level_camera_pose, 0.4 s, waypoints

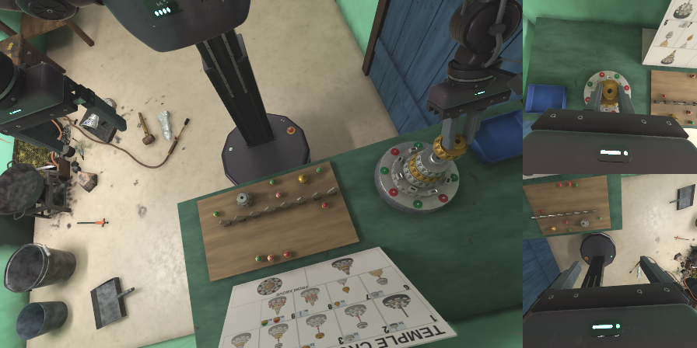R -357 322 198, 0 100 0, -97 0 -24, 110. L 290 523 224, 13 84 -52, -97 0 -23, 27. Base. Camera 778, -18 93 32, 98 19 0
R411580299500600500403500476110 L573631306513584448403500477027 B500500500

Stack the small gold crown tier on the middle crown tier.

L572631306514579441403500477000
